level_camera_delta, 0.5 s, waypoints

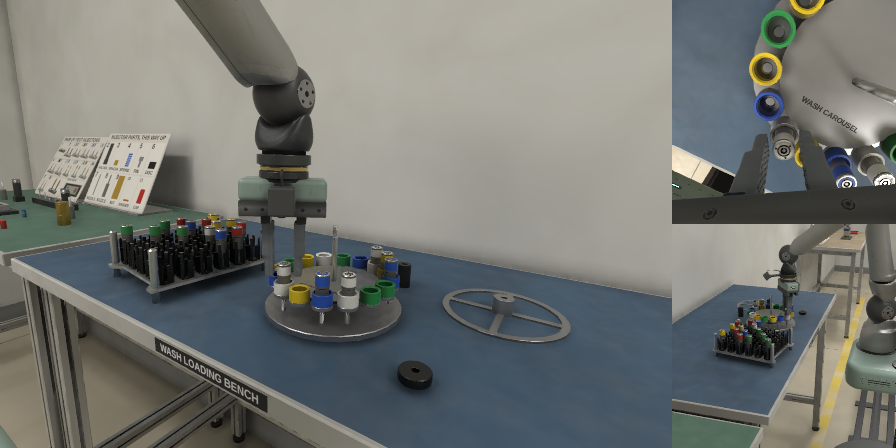R -67 159 459, 0 100 0, 100 0 6, 27. Camera 243, 1 21 98, 100 -3 0

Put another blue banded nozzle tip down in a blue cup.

R466447539500501500500
